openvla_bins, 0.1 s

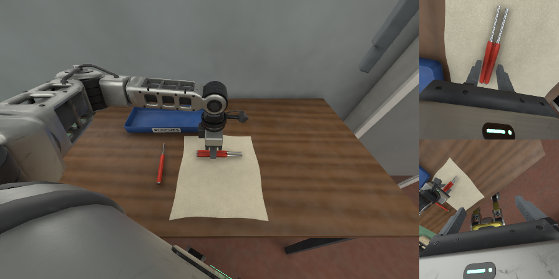R 259 -81 179, 0 66 75, 89 34 -30, 110. L 12 37 526, 0 66 75, -2 75 -66, 34. Base. Head 27 49. Camera 1308, 0 -66 -75

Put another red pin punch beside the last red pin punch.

128 128 128 128 128 128 255 114 131 121 127 137 129 78 128 128 128 128 128
